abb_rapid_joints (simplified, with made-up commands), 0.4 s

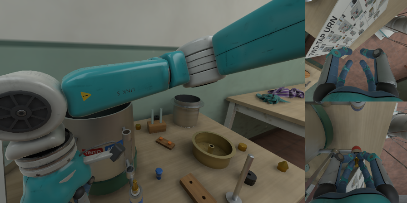R joints 70 16 -80 98 -110 85 148, 334 13 137, -1 0 -100, -61 79 1, 7, tips 0 -10 122, 12 0 123, 0 10 123, -9 0 122. L joints 60 88 -49 125 -80 91 -43, 354 353 332, 0 -1 -100, -10 -100 1, 30, tips 0 22 123, 22 0 123, 0 -22 123, -22 0 123. Torso joints 505. Base. Camera 156 -47 398, 80 -48 -35, -51 -86 0
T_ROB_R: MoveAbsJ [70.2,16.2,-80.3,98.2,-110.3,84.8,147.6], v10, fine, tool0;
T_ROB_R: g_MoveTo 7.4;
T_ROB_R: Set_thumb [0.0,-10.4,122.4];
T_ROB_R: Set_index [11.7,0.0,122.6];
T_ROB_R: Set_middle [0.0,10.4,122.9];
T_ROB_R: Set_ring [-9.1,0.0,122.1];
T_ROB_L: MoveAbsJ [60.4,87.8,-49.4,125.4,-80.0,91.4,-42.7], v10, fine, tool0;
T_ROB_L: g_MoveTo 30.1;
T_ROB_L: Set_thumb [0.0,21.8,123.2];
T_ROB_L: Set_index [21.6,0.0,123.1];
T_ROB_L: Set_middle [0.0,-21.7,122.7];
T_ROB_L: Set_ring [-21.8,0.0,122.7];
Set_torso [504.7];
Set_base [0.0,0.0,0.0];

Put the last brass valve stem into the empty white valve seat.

T_ROB_R: MoveAbsJ [70.2,16.2,-80.3,98.1,-110.3,84.8,147.6], v10, fine, tool0;
T_ROB_R: g_MoveTo 12.8;
T_ROB_R: Set_thumb [0.0,-13.8,122.7];
T_ROB_R: Set_index [15.1,0.0,123.0];
T_ROB_R: Set_middle [0.0,13.6,123.3];
T_ROB_R: Set_ring [-12.5,0.0,122.5];
T_ROB_L: g_MoveTo 30.4;
T_ROB_L: Set_thumb [0.0,22.2,122.7];
T_ROB_L: Set_index [21.7,0.0,123.1];
T_ROB_L: Set_ring [-21.7,0.0,122.8];
